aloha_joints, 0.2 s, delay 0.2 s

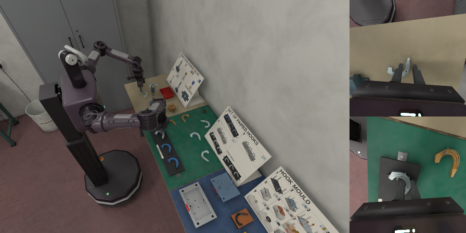R joints 103 31 -123 100 -62 5 -131, 473 -152 34, 1 -1 -100, 95 31 0, 14. L joints 103 63 -122 98 -69 3 113, 460 363 39, 0 0 -100, 18 98 0, 26. Torso joints 703. Base. Camera 205 -1024 1207, 26 62 -74, 92 -39 0
[1.798, 1.103, -2.136, 1.711, -1.198, 0.049, 1.980, 0.24, 1.790, 0.549, -2.155, 1.746, -1.079, 0.094, -2.288, 0.13, 0.703, 0.000, 0.000, 0.000]

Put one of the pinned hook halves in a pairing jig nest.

[1.780, 1.098, -2.138, 1.701, -1.182, 0.044, 1.977, 0.24, 1.785, 0.545, -2.156, 1.738, -1.077, 0.095, -2.291, 0.24, 0.703, 0.000, 0.000, 0.000]
